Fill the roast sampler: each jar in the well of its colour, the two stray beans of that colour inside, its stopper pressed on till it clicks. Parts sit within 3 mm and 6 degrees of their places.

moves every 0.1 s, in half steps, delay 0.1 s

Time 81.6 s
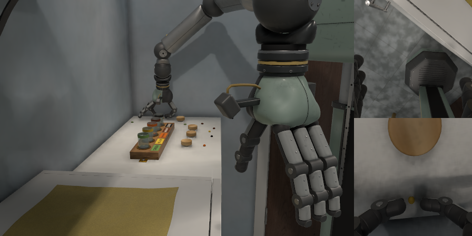C514 R480588605496598521401494510016t500482629i523602629m500516630r477603629e537467574 L532547352500600501458499591126t500576645i523426647m500426647r477426647e584451306

hold
hold
Rt500500501m500498500
Rt500503501m500495500
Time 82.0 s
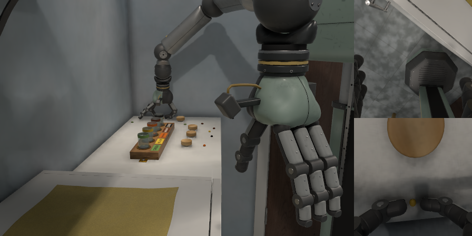C514 R480589605496598521401494510015t500483628i523602629m500516630r477603629e536467574 L532547352500600501458499591126t500576645i523426647m500426647r477426647e584451306

hold
R500500500t500504501m500495500
Rt500503501m500497500
Rt500499500m500498499r500499501
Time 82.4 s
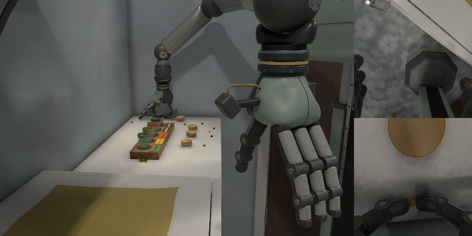C514 R481589605496598521401494510006t500487628i523602629m500510630r477603629e536467574 L532547352500600501458499591126t500576645i523426647m500426647r477426647e584451306

Rt500501499i500497503m500495497r500495504
Rt500502499i500495504r500494505
Ri500494505r500494505
Ri500494505r500494505
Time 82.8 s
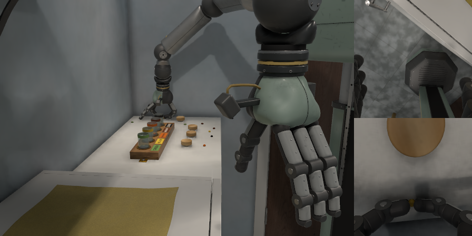C514 R481589605496598521401494510004t500487628i523599632m500508629r477598633e536468574 L532547352500600501458499591126t500576645i523426647m500426647r477426647e584451306

Ri500494505r500494505
Ri500494505m500496499r500493505
Ri500494505r500496503
Rt500503499i500494505
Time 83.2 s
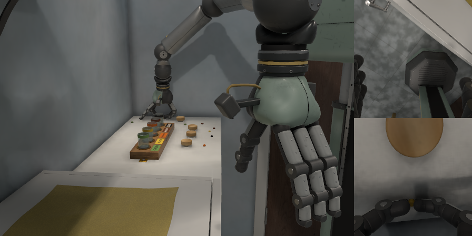C514 R480589605496598521401493510003t500487628i523597634m500508630r477591639e536467574 L532547352500600501458499591126t500576645i523426647m500426647r477426647e584451306

Rm500496498r500499501
Rr500500499
hold
hold
R503494497i500496503r500504497
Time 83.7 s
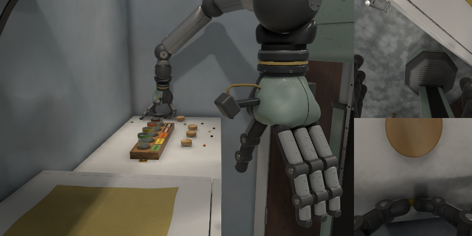C514 R480589605495598521401493510003t500487628i523596635m500508630r477588641e537467574 L532547352500600501458499591126t500576645i523426647m500426647r477426647e584451306

R503488497t500502499i500497502m500497498r500506496
R503484500i500498501m500497499r500507495
R502478499r500507495
R502468496500498500500i500499501
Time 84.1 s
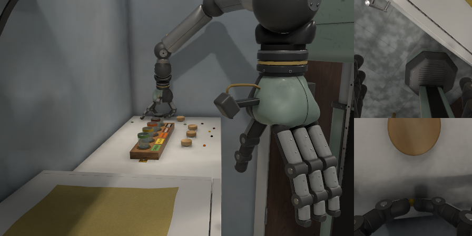C514 R480587605496598521401494510003t500487628i523593637m500508630r477590640e538467575 L532547352500600501458499591126t500576645i523426647m500426647r477426647e584451306

R501460489499496498500i500497501m500498499r500505496
R499448466496490498500i500499501
R498442440494486500500t500502500i500501499r500504497
R498448419494484500500i500501499
